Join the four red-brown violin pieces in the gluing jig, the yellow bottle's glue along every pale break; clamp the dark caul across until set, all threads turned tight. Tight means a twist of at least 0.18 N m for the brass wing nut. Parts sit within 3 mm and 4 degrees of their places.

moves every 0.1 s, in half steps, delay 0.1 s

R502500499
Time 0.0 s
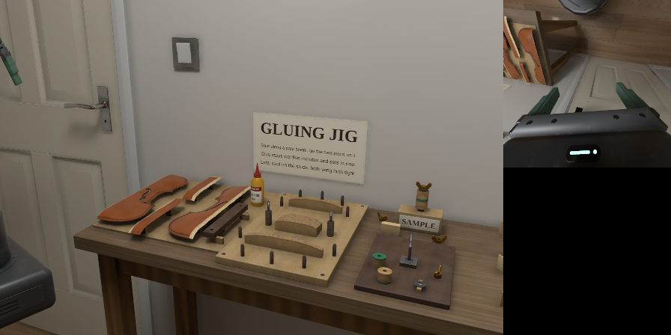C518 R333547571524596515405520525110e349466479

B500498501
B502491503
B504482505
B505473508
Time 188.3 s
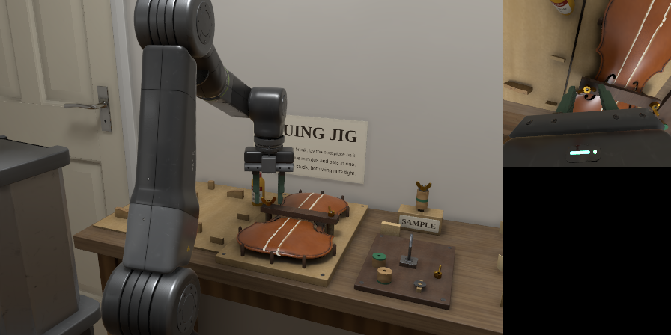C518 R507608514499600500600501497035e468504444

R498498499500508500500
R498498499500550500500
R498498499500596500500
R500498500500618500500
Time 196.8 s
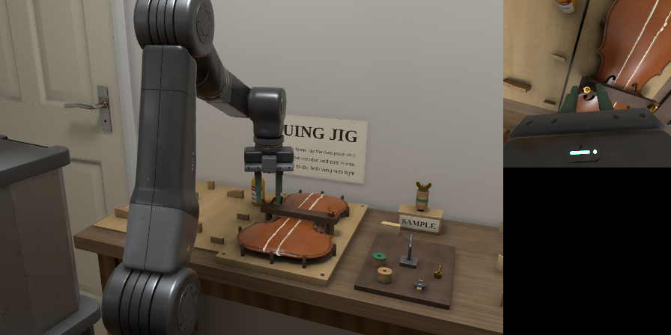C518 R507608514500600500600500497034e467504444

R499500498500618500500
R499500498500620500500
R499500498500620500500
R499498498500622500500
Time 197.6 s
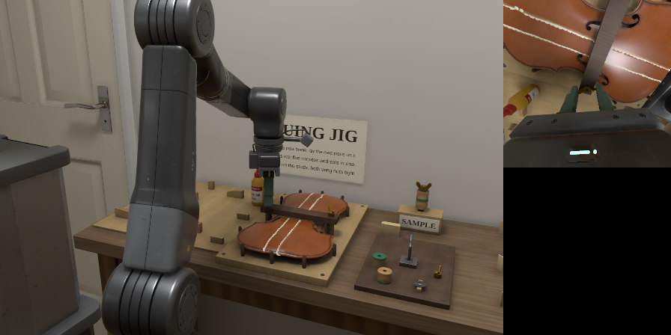C518 R507608514499600500475500403034e467504444

R499498498500622500500
R499498498500622500500
R499498498500622500500
R499498498500614500500
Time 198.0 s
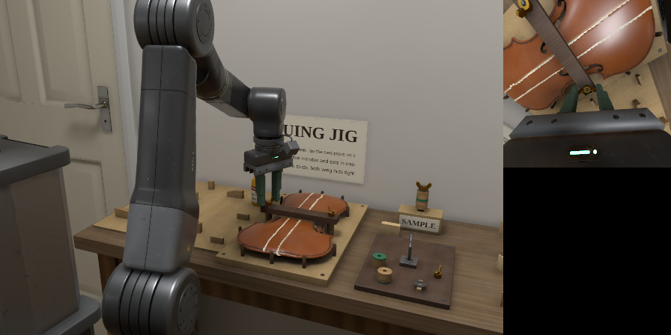C518 R507608514500600500409500459034e467503444

R499498498499572502500
hold
R499498498500504500500
hold
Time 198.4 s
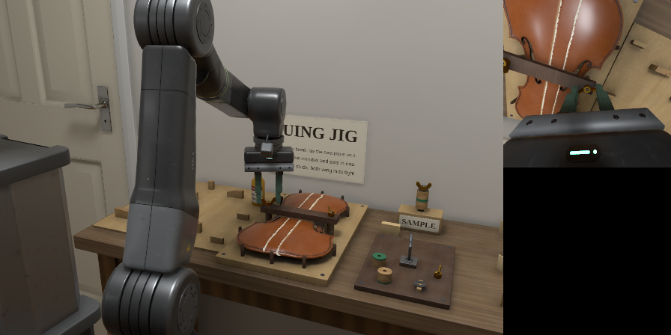C518 R507608514500600500400500501034e467504444

hold
R499498498500500500510
hold
hold
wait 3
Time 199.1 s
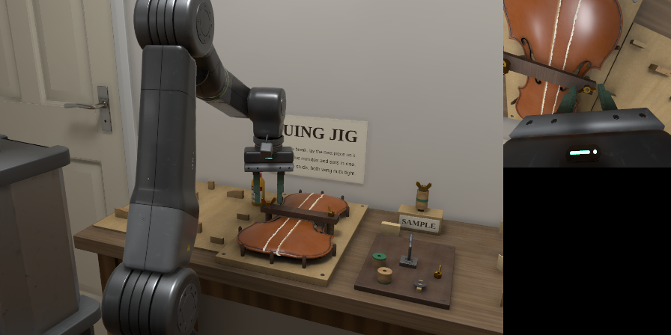C518 R507608514500600500400500502044e467503444

R501500498500490500500
R501500498500450500500
R501498498500406500500
R498498499500384500500
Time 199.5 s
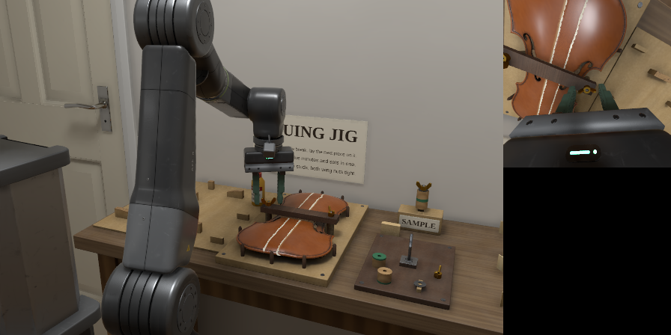C518 R507608514500600500403500477044e467504444

R498498499500378500500
R501500498500378500500
R501500498500378500500
R501498498500378500500
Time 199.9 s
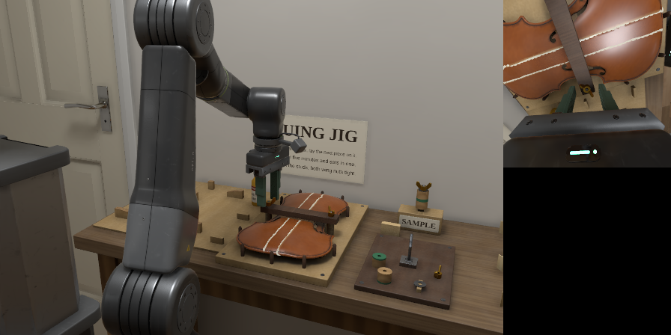C518 R507608514500600500447500415044e467504444

R499498498500378500500
R499498498500380500500
R498500499500380500500
R500500500502378501500
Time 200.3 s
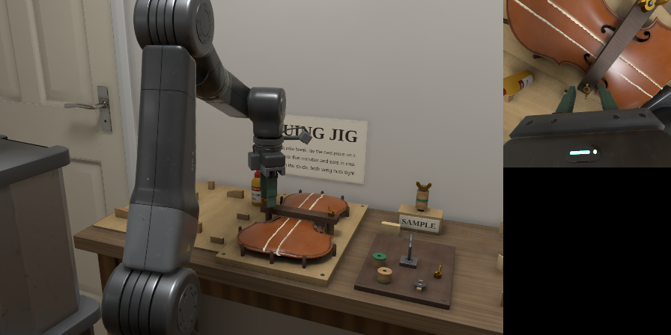C518 R507608514500600500543500410044e467504444

R501498498502378501500
R501498498500378500500
R501498498500386500460
R500500500500428500460
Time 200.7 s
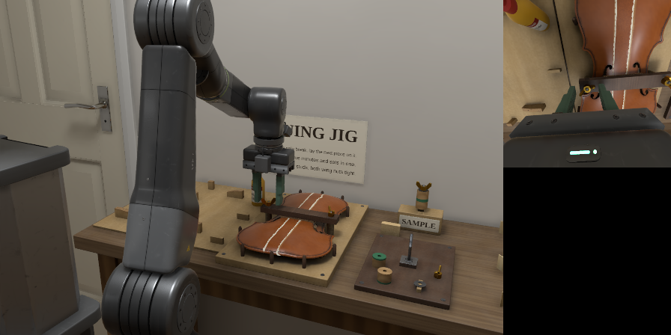C518 R507608514499600500594501467044e467504444

R499498498500474500460
hold
R499498498500500500464
hold
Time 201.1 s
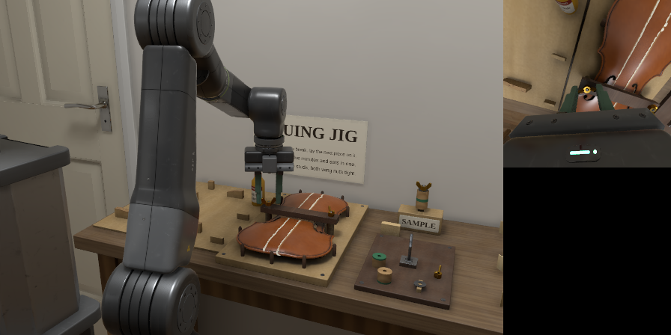C518 R507608514499600500600501499034e468504444

R499500498500508500500
R499500498500550500500
R499500498500596500500
R499500498500618500500
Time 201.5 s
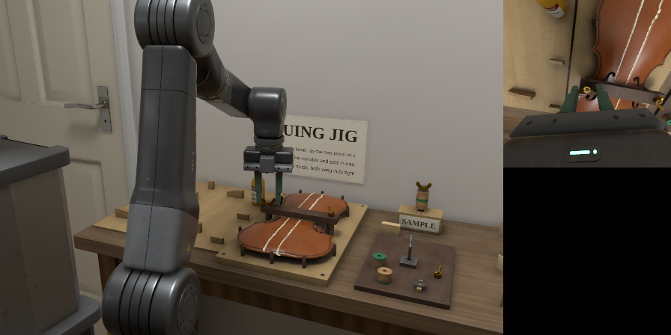C518 R507608514499600500593501464034e468504444

R499500498500620500500
R499500498500620500500
R499500498498622499500
R499498498499622502500
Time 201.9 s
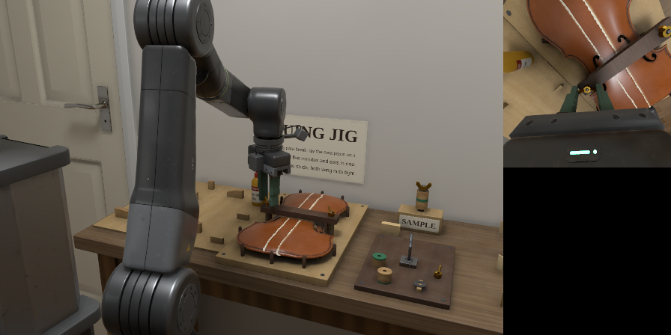C518 R507608514500600500531500405034e467503444

R499498498499622502500
R499498498500622500500
R499498498498622499500
R499498498498622501500
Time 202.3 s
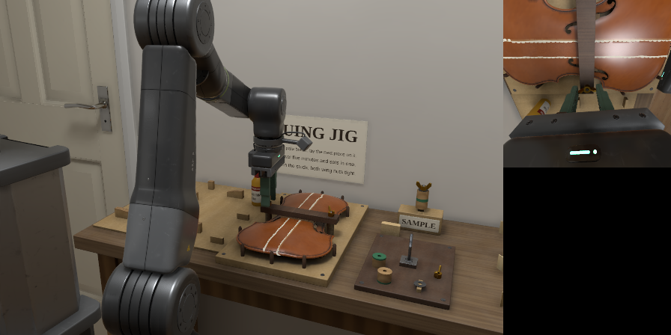C518 R507608514500600501454500411034e467503444

R499498498499622502500
R499498498499622502500
R499498498499614502510
R499498498500572500500
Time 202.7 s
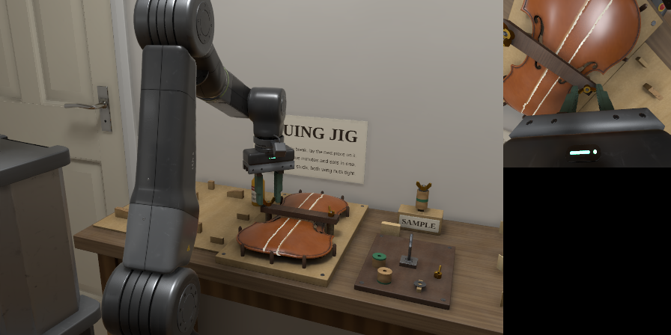C518 R507608514500600501402500480034e467503444

hold
R499498498499504502500
hold
hold
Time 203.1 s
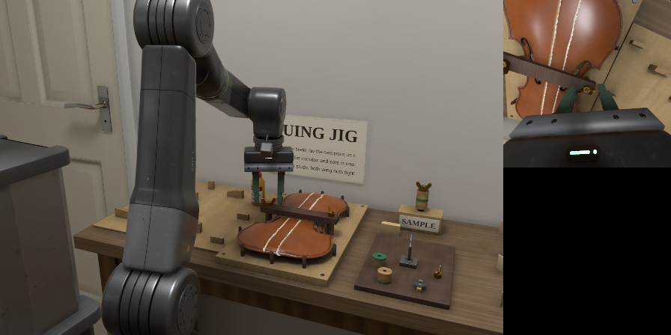C518 R507608514499600501400499502044e467503444

R501500498500490500500
R501500498500450500500
R501498498500406500500
R498498499501384498500
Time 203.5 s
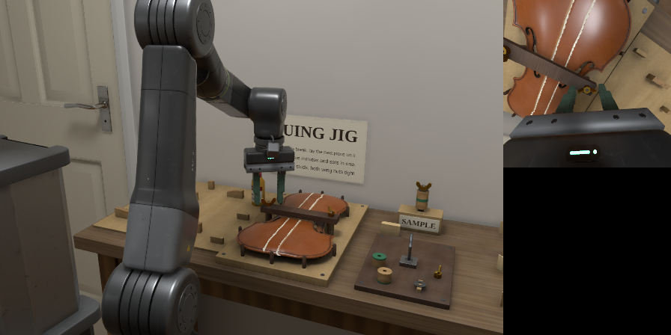C518 R507608514499600500406499467044e468504444

R499500498501378498500
R499500498500378500500
R501498498500378500500
R500498500500378500500
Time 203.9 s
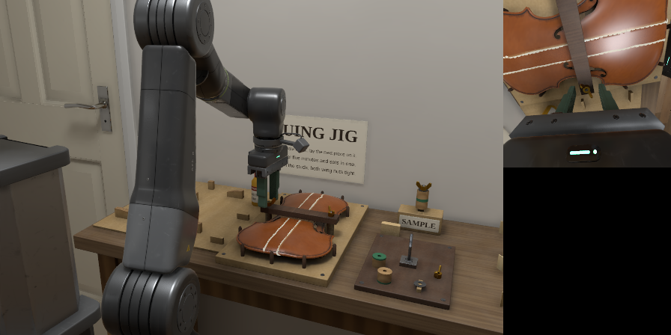C518 R507608514500600500457500410044e467504444

R498498499500378500500
R498500499500380500500
R501500498500380500500
R501498498500378500500
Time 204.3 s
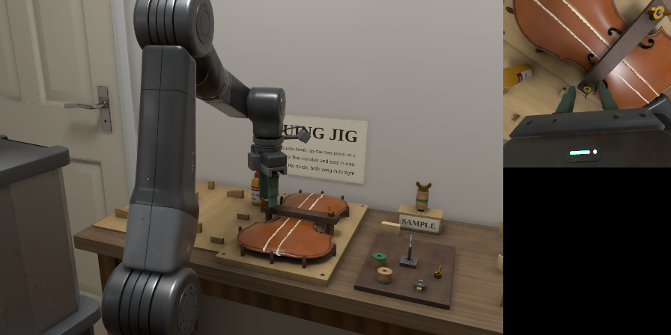C518 R507608514500600500553500415044e467504444

R501498498500378500500
R499498498500378500500
R499500498500386500460
R501500498500428500460
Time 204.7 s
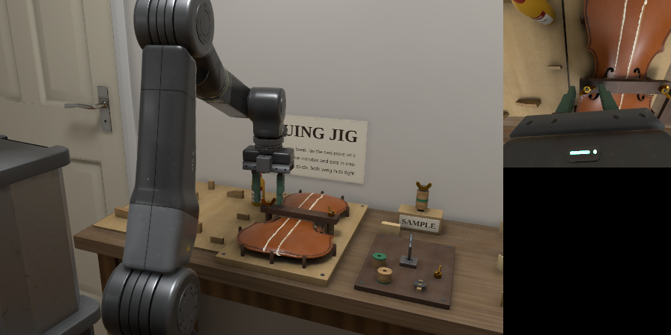C518 R507608514500600500597500478044e467504444

R500498500500474500460
R500498500500496500460
hold
hold
R498498499502510501500
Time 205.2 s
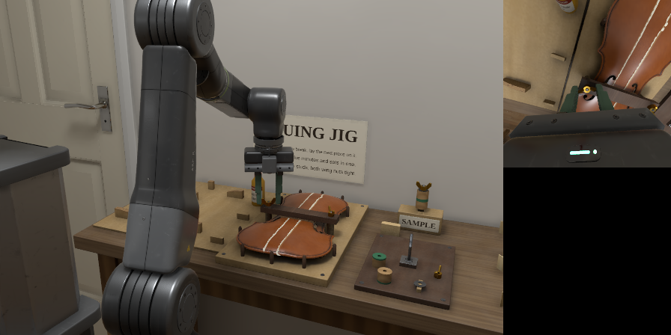C518 R507608514500600500600500499034e467504444

R498498499502550501500
R498498499500594500500
R498498499500618500500
R500498500500622500500
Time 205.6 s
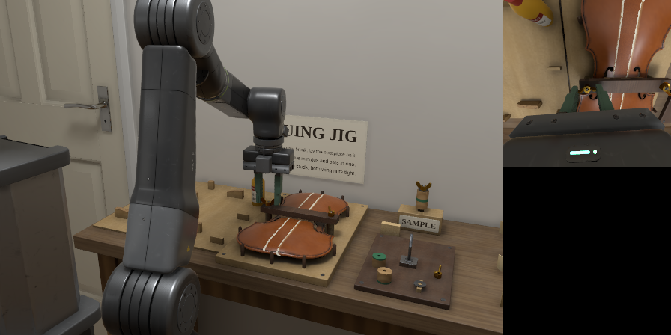C518 R507608514500600500583500444034e467504444

R501498498500622500500
R501498498500622500500
R501498498500622500500
R501498498500620500500
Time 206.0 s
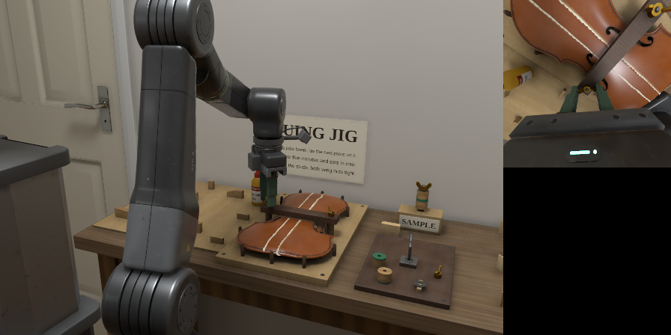C518 R507608514500600500519500402034e467504444

R501498498500620500500
R501498498500622500500
R501498498500622500500
R499498498500622500500
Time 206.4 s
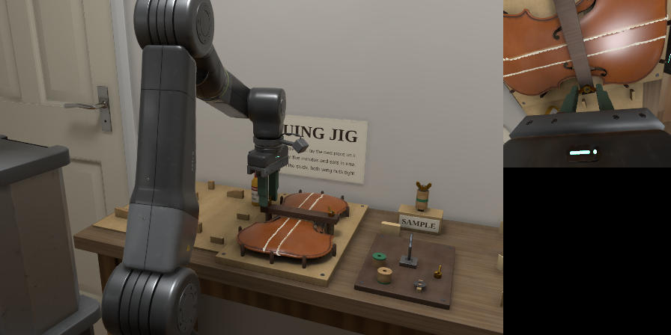C518 R507608514500600500427500431034e467504444

R499498498499622502500
R499498496499614502500
R499498496499572502500
hold
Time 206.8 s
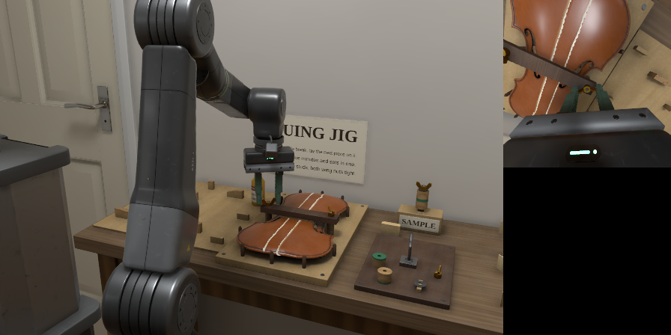C518 R507608514500600501400500499034e467504444

R499498496500504500500
hold
hold
R499498498500500500500
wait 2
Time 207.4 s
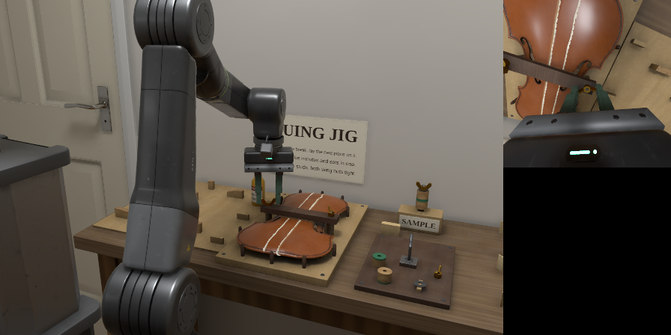C518 R507608514500600501400500502034e467503444

hold
R501498498500500500500
hold
hold
hold
R499498498500500500511
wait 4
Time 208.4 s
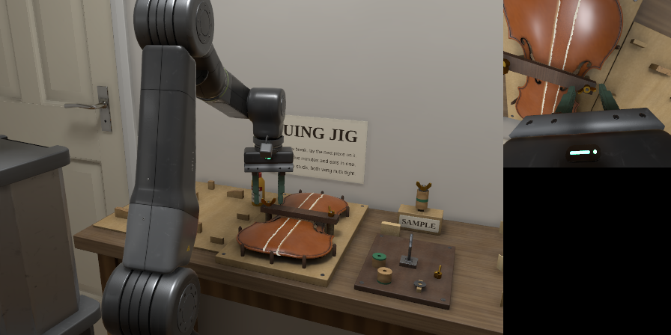C518 R507608514500600501400500502045e467503444

R501500498499468502500
R499498498498420501500
R499498498500388500500
R499498498500380500500
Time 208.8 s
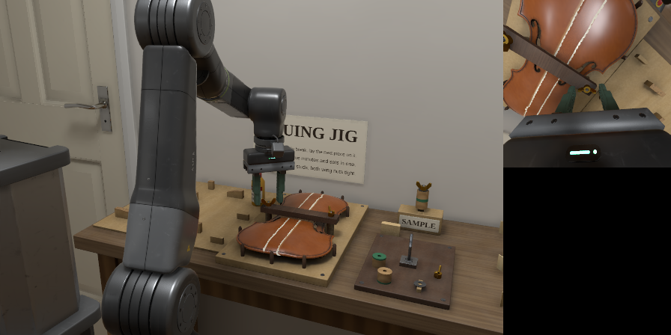C518 R507608514499600500411500454045e467504444

R501498498500380500500
R500500500500380500500
R499500498502378501500
R499498498502378501500
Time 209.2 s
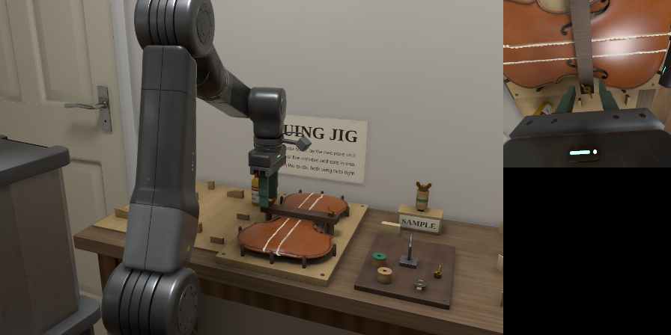C518 R507608514500600500469500405045e468504444

R501498498500380500500
R501498498500380500500
R499500498500378500500
R499498498502378501500
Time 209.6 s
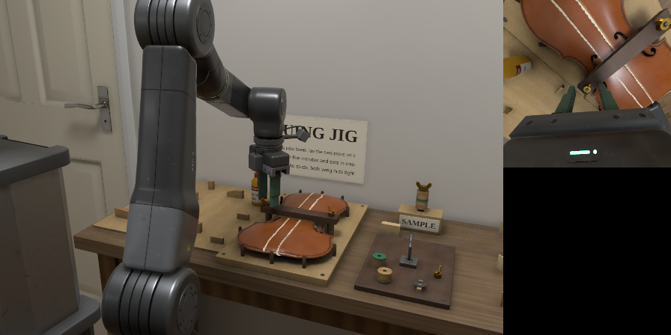C518 R507608514499600500554500416045e468504444

R500500500502380501500
R500498500501380498500
R501498498501380498500
R499498498500380500500
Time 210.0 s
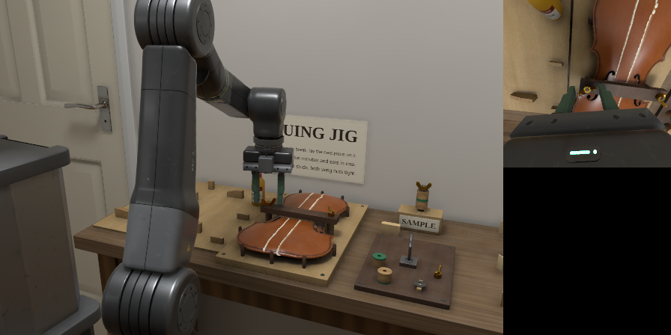C518 R507608514500600500599500490045e467504444

R501500498500378500500
R500500500500378500500
R499500498500380500500
R499498498502380501463
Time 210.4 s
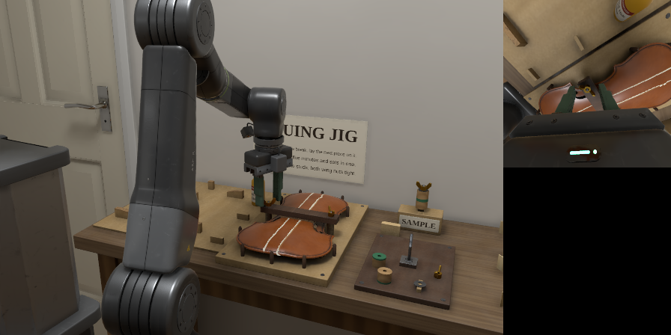C518 R507608514500600500570500571045e468504444

R499498498502410501500
R501498498500458500500
hold
hold
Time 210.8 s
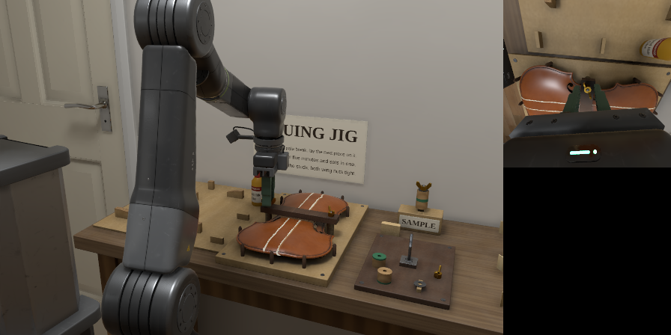C518 R507608514499600500526500597016e468504444

hold
hold
R499500498500530500500
R499500498500578500504
R499500498500612500500
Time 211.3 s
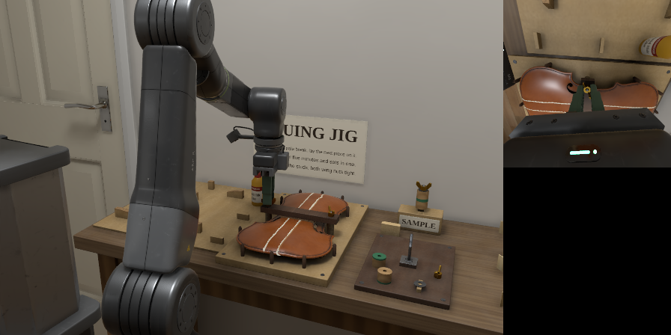C518 R507608514499600500534500594013e468504444

R499500498500620500500
R499500498500620500500
R499500498499622502500
R499498498499622502500
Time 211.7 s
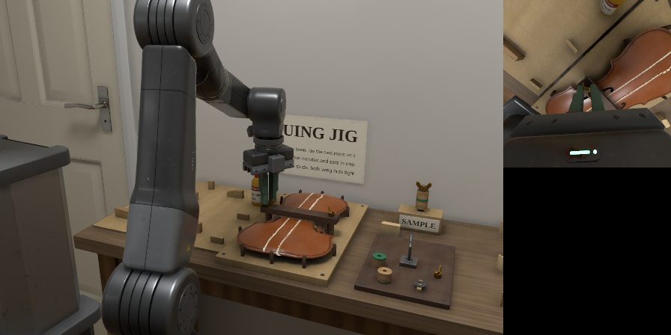C518 R507608514500600501593500537013e467503444

R499498498498622501500
R499498498498622499500
R499498498500620500500
R499498498500620500500
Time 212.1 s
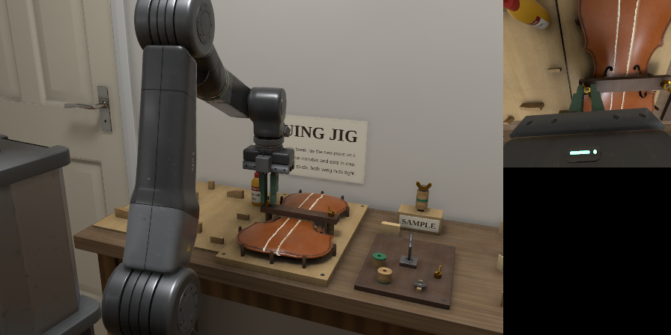C518 R507608514500600500587500450013e467504444

R499498498499622502500
R499498498500622500500
R499498498500622500500
R499498498500620500500
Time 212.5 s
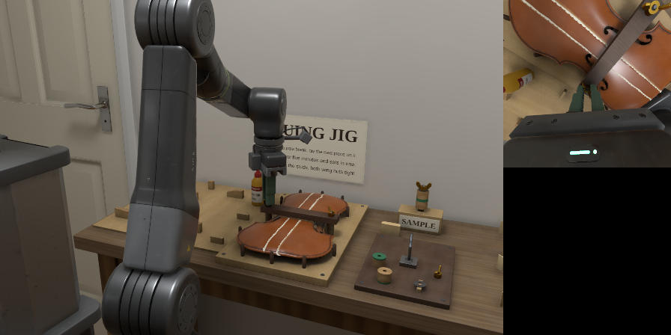C518 R507608514500600500505500400013e467504444

R499498498500620500500
R499498498500602500500
R499498498500574500500
R499498498500554500500
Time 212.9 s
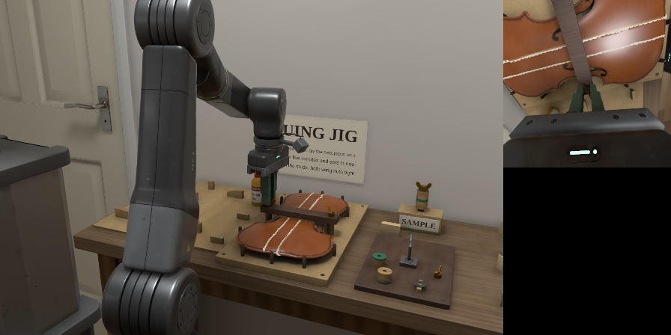C518 R507608514500600500432500426013e467504444

R499498498500548500500
R499498498500548500500
R499498498500548500500
R499498498500548500500
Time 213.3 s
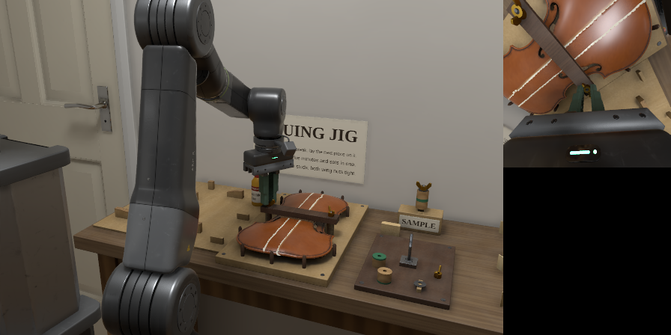C518 R507608514500600500413500451013e467504444

R499498498500548500500
R499498498500550500500
R499498498500550500500
R499498498500538500500
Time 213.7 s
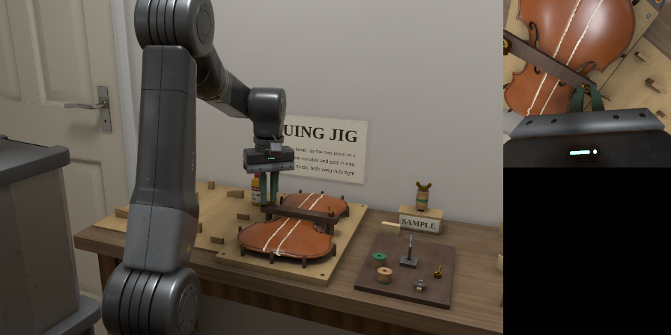C518 R507608514500600500401500488013e467504444

hold
hold
R499498498500504500517
hold
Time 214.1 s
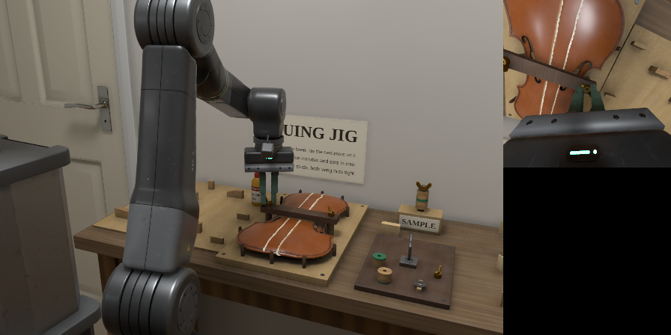C518 R507608514500600500400500499013e467504444

hold
hold
hold
hold
hold
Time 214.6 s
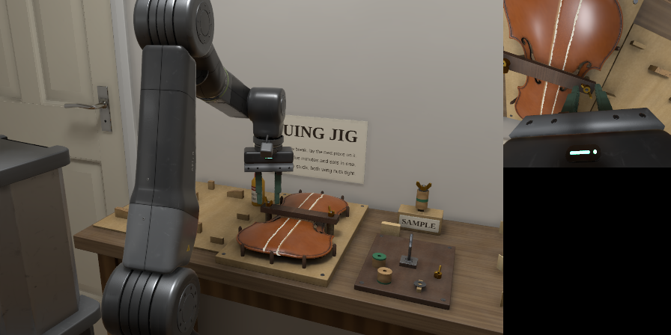C518 R507608514500600500400500501030e467504444

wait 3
R501480498
R501460498502500501540
R496444491512498501540
R489434480527496502540
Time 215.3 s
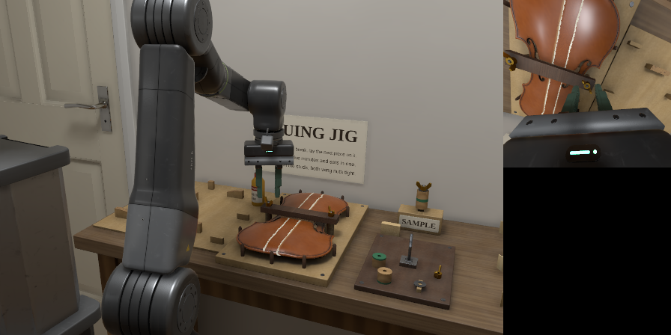C518 R507603514500600502400500501030e467503442

R476430455545492503540
R461432434559490505540
R453440418565490506532
R452448415563490506500
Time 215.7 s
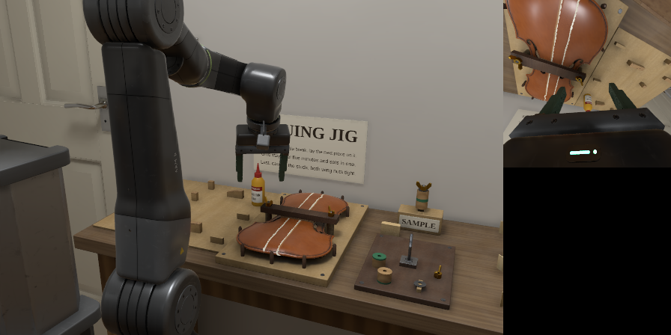C518 R501588504496593536400498494092e458498415

R457456421555492504500
R466468438541494502500
R480484467520496502500
hold
